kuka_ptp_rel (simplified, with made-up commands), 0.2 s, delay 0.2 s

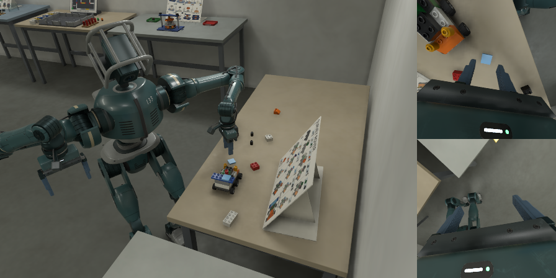R joints 140 69 -110 104 -66 112 -143, 369 -361 306, 0 0 -100, 0 -100 0, 110. L joints 98 80 -100 131 89 -87 -56, 326 311 85, 1 0 -100, -95 30 -1, 47. Torso joints 305. Base. Camera 1295 -411 996, -69 44 -58, 58 81 -7

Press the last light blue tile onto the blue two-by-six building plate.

L: PTP_REL {A1 -2.07, A2 -0.30, A3 -1.11, A4 -0.50, A5 -2.27, A6 2.26, A7 0.32}
